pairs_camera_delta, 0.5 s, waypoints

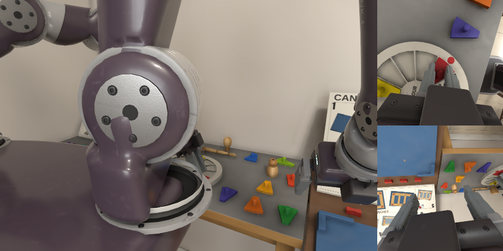R 246 109 393, 20 54 82, -96 -5 27, 94. L 35 142 718, 39 92 11, -43 28 -86, 22. Base. Camera 383, -2 -96 -29

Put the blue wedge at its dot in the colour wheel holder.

R: position x=+0 y=+0 z=+0 | L: position x=-32 y=-35 z=+8 rotation rx=-0.5 ry=-9.4 rz=-3.2 | base forward=+0 left=+0 turn_left=+0.0
